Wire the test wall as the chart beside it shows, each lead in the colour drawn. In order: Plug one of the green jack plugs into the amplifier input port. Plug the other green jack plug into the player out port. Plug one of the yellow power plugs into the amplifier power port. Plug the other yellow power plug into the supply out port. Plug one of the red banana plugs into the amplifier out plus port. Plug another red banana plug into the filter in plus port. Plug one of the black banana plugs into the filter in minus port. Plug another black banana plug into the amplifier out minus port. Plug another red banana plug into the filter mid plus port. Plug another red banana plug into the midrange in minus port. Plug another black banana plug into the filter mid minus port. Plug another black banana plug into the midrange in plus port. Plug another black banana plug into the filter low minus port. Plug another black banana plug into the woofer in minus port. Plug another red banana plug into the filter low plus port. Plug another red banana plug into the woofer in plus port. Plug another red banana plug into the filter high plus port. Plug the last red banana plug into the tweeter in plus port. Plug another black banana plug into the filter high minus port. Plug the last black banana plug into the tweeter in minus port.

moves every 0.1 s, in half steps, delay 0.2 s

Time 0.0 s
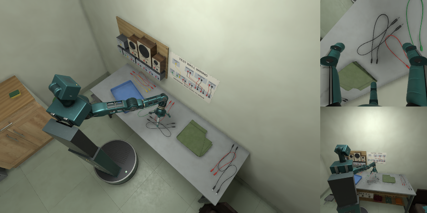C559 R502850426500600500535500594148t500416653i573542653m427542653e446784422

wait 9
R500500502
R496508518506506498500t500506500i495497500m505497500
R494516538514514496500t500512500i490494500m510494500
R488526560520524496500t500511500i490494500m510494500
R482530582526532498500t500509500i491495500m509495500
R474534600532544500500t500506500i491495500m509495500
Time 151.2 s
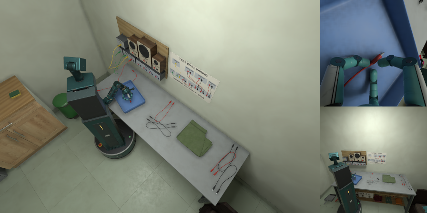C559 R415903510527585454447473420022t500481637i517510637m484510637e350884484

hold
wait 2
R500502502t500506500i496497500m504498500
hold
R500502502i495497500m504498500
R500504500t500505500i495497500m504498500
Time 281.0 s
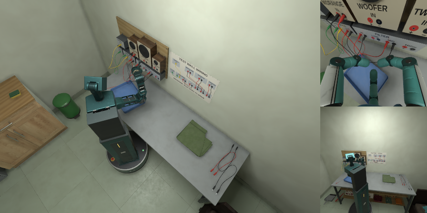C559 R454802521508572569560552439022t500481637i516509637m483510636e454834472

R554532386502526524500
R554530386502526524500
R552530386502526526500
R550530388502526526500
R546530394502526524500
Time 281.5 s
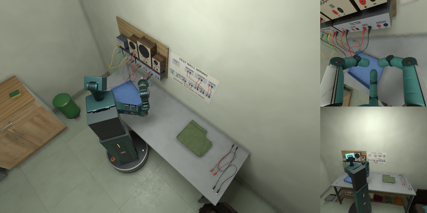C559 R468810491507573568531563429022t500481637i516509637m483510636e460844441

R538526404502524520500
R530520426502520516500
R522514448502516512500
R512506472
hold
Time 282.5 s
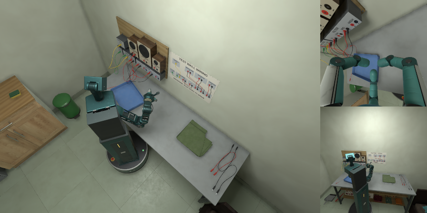C559 R479817464508572569501569428022t500481637i516509637m483510636e455851416

R500500498 B483499544
R500500498 B478499559
B474498569
B472498575
B470498579
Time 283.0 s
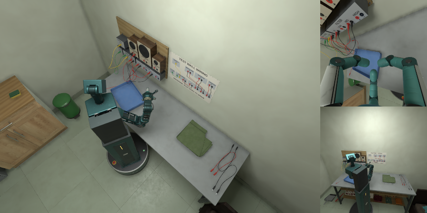C559 R474817468499572569511569428022t500481637i516509637m483510636e456851417

R498500500 B470497580
B471497579
R500500500 B474497571
B477498560
B481498547
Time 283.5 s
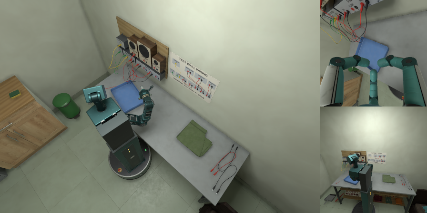C559 R462817474480572567530569434022t500481637i516509637m483510636e459851420

B486499533
R500500500 B493499517
R500500500 B496499505
B494499499
B487499498
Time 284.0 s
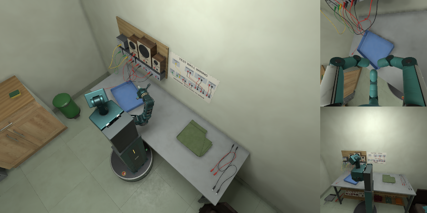C559 R456817475472572563538569439022t500481637i516509637m483510636e460851421

B479499498
B471499498
B465499498
B459499497
B453499497
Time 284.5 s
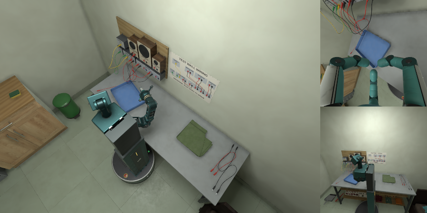C559 R463817468472572563538569439022t500481637i516509637m483510636e466851416

B447500497
B442500498
B437500499
B434500500
B431500499
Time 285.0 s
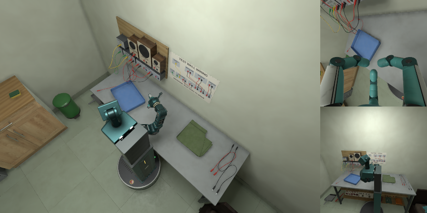C559 R483817450472572563538569438022t500481637i516509637m483510636e485851398

B429500499
B427500499
B426500499
B426500499
B427500499
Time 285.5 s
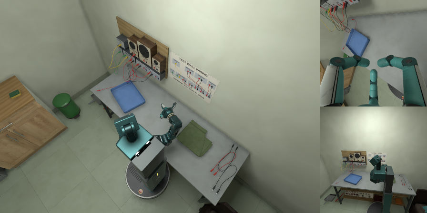C559 R511817424472572563538569438022t500481637i516509637m483510636e512851373

B428500500
B430500500
B433500500
B436500499
B441500499
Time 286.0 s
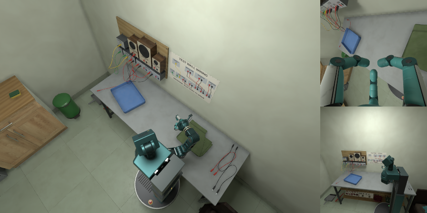C559 R540817398472572564538569438022t500481637i516509637m483510636e541851347

B445500500
R498500502 B451500500
B456500500
B463500500
B470500500
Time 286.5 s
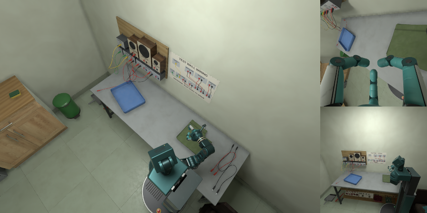C559 R562817378472572564538569438022t500481637i516509637m483510636e563851326

B477500500
B483500500
B490500500
B497500498
B503500490
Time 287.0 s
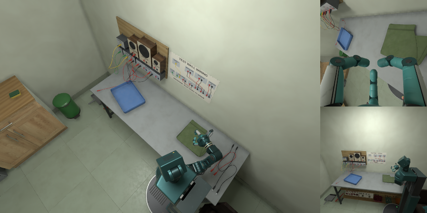C559 R571817369472572564538569438022t500481637i516509637m483510636e575851316

B506500476
B509500461
R502500498 B511499448
B513499438
B514499431
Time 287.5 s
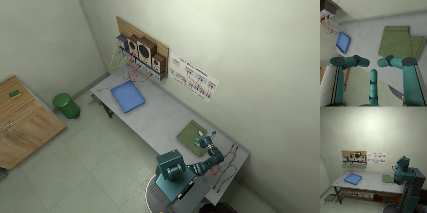C559 R577817367478572566532569435022t500481637i516509637m483510636e576851313

B515499427
R500500500 B515499425
B514499428
B513499433
B512499441
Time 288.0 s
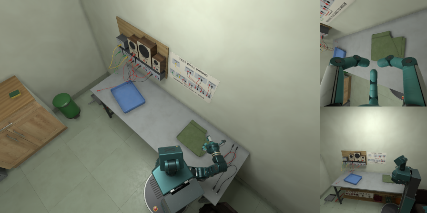C559 R593817355496572569514569429022t500481637i516509637m483510636e578851304

B510499452
B507499465
R500500502 B504500480
hold
hold
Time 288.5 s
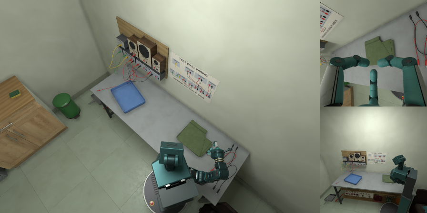C559 R602817346508572569501569428022t500481637i516509637m483510636e578851298

R498498500
hold
hold
hold
R512512504500504502500
R526526508498508502500
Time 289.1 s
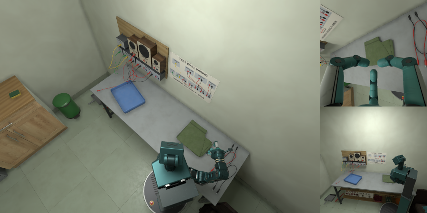C559 R602817346509572569501569428022t500481637i516509637m483510636e578850297

R542542512498514504500
R554554516498518506500
R568566522498524508500
R578576524496528508500
R582582526496528506500
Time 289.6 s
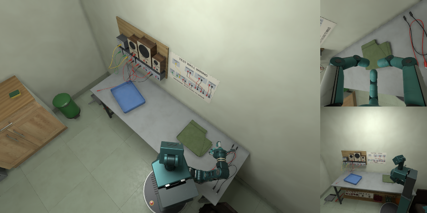C559 R611825348512573567492568427022t500481637i516509637m483510636e575855301

R582584526494530506500
R580586526494532506500
R580584524494532506500
R580584526492530504500
R580584526492530504500
